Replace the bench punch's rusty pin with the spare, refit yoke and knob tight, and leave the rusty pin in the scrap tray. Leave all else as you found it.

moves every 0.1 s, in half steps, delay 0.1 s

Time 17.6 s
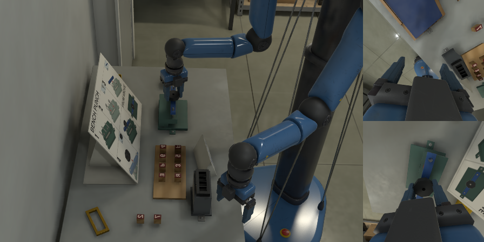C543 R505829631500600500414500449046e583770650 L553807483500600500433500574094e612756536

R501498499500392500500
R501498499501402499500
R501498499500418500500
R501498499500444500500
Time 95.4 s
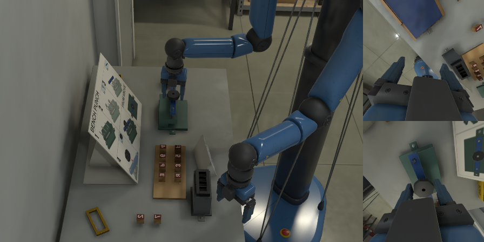C543 R505829631500600500400500503059e583770650 L553807483500600500433500574094e612756536

R500498500500392500500
R500498500500394500500
R500500500500402500500
R500500500500418500500
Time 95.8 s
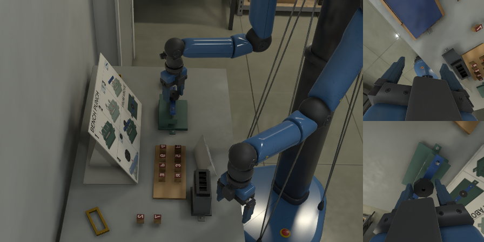C543 R505829631500600500430500428059e583770650 L553807483500600500433500574094e612756536

R500498500500444500500
R500498500500476500500
hold
hold
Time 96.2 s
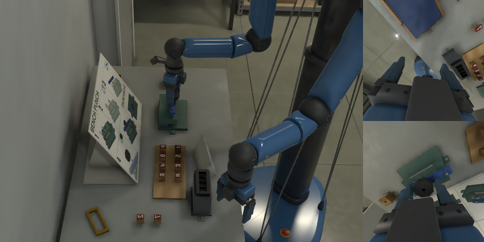C543 R505829631500600500467500406059e583770650 L553807483500600500433500574094e612756536

R500500500500500500460
R500500500500500500460
R500500500500500500460
hold
R501500501500500500460
R501500499500500500490
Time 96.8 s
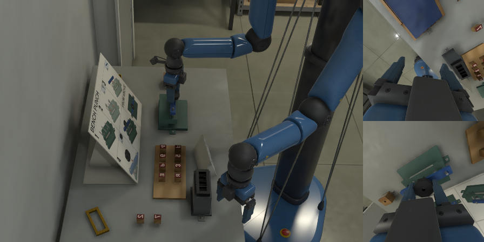C543 R505829631500600500467500406046e583770650 L553807483500600500433500574094e612756536

R501500499500506500490
R501500499499532501490
R501500499501562501500
R501500499500584500500
